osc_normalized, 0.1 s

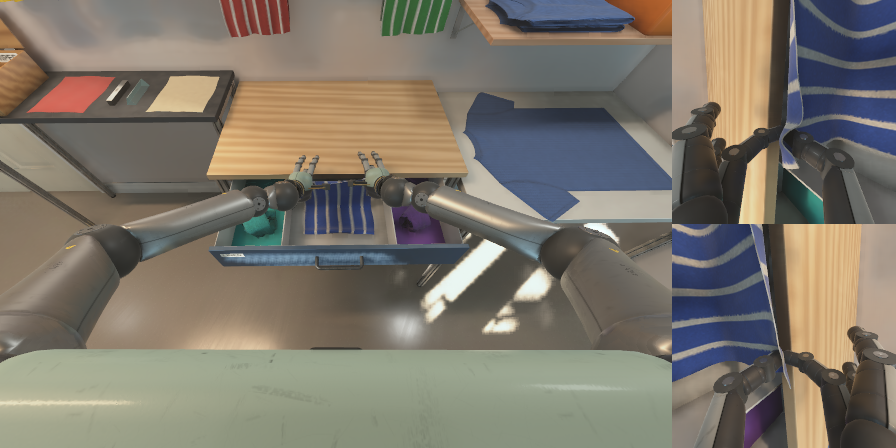R 714 -102 812, 76 21 -61, 62 1 78, 0, tips 0 -8 143, 23 78 145, 0 4 143, -23 78 145. L 710 88 799, 76 -20 -61, -63 0 -78, 0, tips 0 7 142, 23 -78 145, 0 -6 144, -23 -78 145. Base. Head 0 57. Camera 125 0 1451, 54 0 -84, 0 -100 0

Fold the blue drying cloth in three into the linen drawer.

[-0.044, 0.001, -0.040, -0.001, 0.013, 0.001, 1.00, 0.000, 0.000, 0.000, 0.000, 0.000, 0.000, 0.000, 0.000, 0.000, 0.000, 0.000, 0.000, -0.035, 0.000, -0.037, 0.001, 0.011, -0.001, 1.00, 0.000, 0.000, 0.000, 0.000, 0.000, 0.000, 0.000, 0.000, 0.000, 0.000, 0.000, 0.000, 0.000, 0.000, 0.000, 0.000, 0.000]
